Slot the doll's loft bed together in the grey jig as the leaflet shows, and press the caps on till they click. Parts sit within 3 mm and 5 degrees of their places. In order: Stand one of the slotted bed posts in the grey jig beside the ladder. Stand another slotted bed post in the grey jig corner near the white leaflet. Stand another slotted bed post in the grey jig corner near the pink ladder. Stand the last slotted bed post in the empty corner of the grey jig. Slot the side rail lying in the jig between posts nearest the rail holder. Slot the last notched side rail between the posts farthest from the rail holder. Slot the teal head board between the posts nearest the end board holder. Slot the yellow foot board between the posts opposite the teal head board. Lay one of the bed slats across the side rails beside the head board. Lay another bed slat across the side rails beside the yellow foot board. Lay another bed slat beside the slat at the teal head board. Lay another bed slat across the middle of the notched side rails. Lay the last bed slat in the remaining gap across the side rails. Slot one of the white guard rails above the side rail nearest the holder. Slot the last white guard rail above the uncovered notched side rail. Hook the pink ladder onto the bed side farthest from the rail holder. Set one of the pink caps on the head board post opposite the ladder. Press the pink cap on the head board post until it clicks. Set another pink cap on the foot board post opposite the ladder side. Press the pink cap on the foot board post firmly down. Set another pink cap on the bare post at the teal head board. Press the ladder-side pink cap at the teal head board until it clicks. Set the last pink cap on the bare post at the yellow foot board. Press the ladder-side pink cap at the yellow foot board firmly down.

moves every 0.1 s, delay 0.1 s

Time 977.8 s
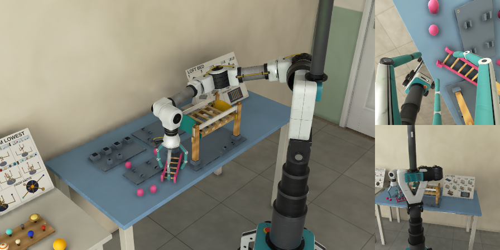C531 R475811649497600501512499599098t500445700i548527700m452528700e534726716

hold
hold
hold
hold
R501502499
R501506499
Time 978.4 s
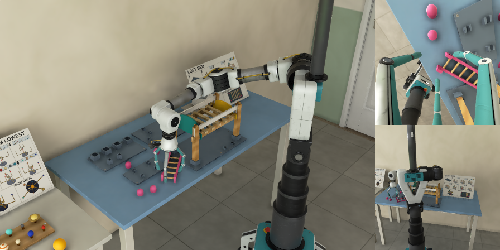C531 R473813648496600501514499599098t500445700i548527700m452528700e534727714

R500514499
R500521499
R499526500
R500527500
R500524499
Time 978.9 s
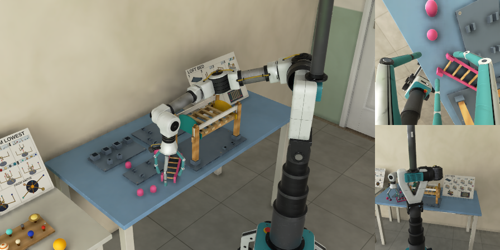C531 R473819648496600501514499599098t500445700i548527700m452528700e534730713

R500519499
R500512499
R500507499
R501503499
hold
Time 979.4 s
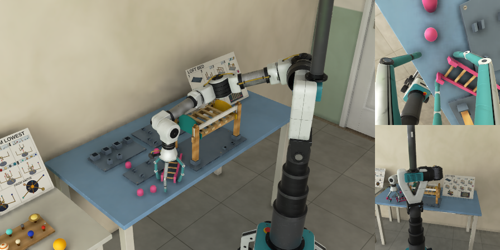C531 R472827648496600501514499599098t500445700i548527700m452528700e535734711

hold
Ri491495500m510494500
Rm515491499
hold
Rm508496499
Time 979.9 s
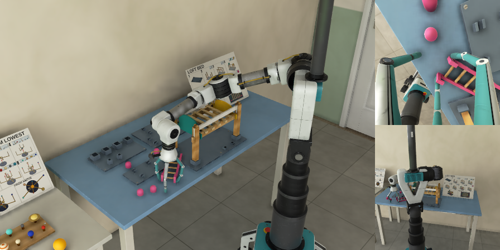C531 R472828648496600501514499599085t500445700i542523700m461521699e535734711

Ri494499499m507498499
Ri491498499
Ri487498498
Ri485498498
Ri483498498
Ri483498498
